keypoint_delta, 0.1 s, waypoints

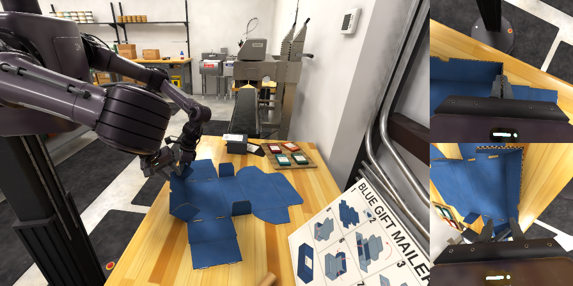R -160 466 640, 40 86 33, -87 46 -15, 36. L -160 541 759, -33 94 -6, -18 0 98, 2. Base. Camera 596, 0 46 89, 100 0 0

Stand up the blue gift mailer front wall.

R464542513521481498529493499 L530509506460481488459482497 B500500500
